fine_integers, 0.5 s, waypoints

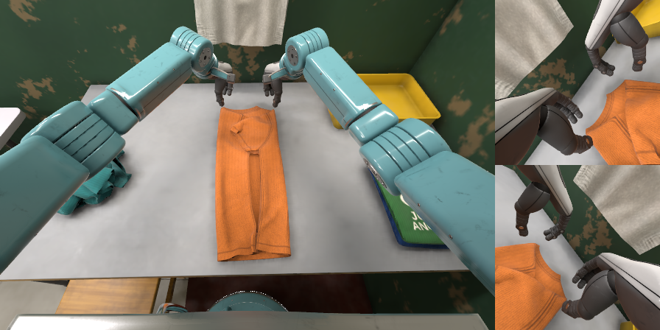R 704 -76 78, -1 0 -100, 95 30 -1, 37, tips 15 21 125, 21 73 125, 4 73 126. L 709 70 78, 0 0 -100, -96 29 0, 37, tips 15 -21 124, 21 -73 125, 4 -73 125. Base. Head 0 56. Camera 161 0 515, 56 0 -83, 0 -100 0
70439,-7604,7812,-18514,-25266,24,3691,1538,2068,12477,2129,7254,12503,411,7263,12565,70872,7016,7761,18702,-25175,10,3654,1533,-2119,12444,2119,-7285,12508,407,-7261,12519,0,0,0,-6,9784

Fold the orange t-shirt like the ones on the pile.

70452,-7692,3825,-18514,-25275,34,3682,1540,2077,12478,2126,7260,12500,409,7257,12568,70872,7090,3748,18696,-25183,2,3673,1543,-2046,12460,2122,-7280,12511,410,-7255,12522,-20,-3,-1,-6,9780
